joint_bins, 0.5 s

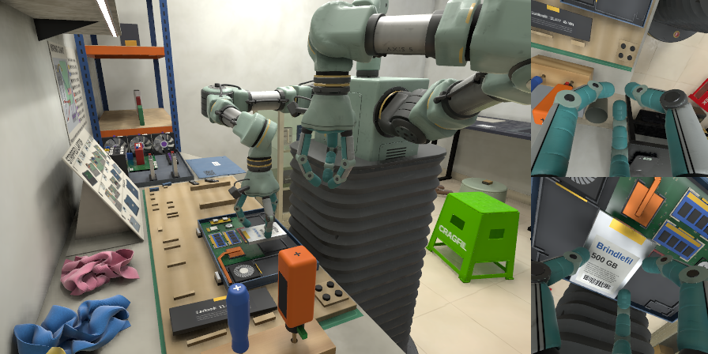R joints 92 3 -99 104 -119 94 -15, 387 80 85, 0 4 -100, -3 -100 -4, 63, tips 0 -47 147, 27 23 145, -27 23 145. L joints 134 61 -111 127 -100 113 -110, 347 294 277, 0 0 -100, -72 -70 0, 16, tips 0 16 147, 14 -8 147, -14 -8 147. Torso joints 334. Base. Camera 657 737 467, -37 -87 -33, -92 40 0

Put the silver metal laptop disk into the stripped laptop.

128 126 128 127 128 128 128 87 128 128 128 128 128 128 128 128 128 128 128 128 128 128 128 128 29 128 128 128 128 128 128 128 128 128 128 128 128 128
